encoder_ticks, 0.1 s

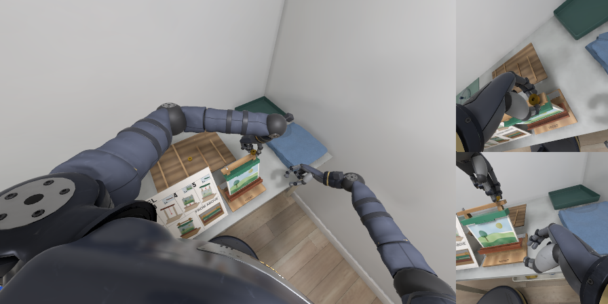R joints 28 33 -39 69 104 -60 -24, 499 -124 944, -44 62 -64, 82 58 0, 25, tips 16 27 124, 23 68 126, 7 67 125, -10 40 66, -22 39 60. L joints 69 19 -86 92 52 -105 131, 517 67 1040, -12 -18 -98, -49 -85 21, 23, tips 15 -27 124, 23 -66 126, 6 -66 125, -10 -40 66, -21 -39 59. Torso joints 886. Base. Head 22 55. Camera 117 27 1586, 53 22 -82, 38 -93 0
2363,2420,1599,2829,3234,1363,1775,25,16,27,124,23,68,126,7,67,125,-10,40,66,-22,39,60,2829,2258,1072,3094,2637,850,3536,23,15,-27,124,23,-66,126,6,-66,125,-10,-40,66,-21,-39,59,886,0,0,2048,2299,2673

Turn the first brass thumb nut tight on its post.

2363,2420,1599,2829,3234,1363,1774,25,16,27,124,23,68,126,7,67,125,-10,40,66,-21,39,60,2837,2283,1052,3132,2614,896,3476,22,15,-29,124,23,-64,126,6,-65,125,-10,-40,66,-21,-39,59,886,0,0,2048,2297,2674
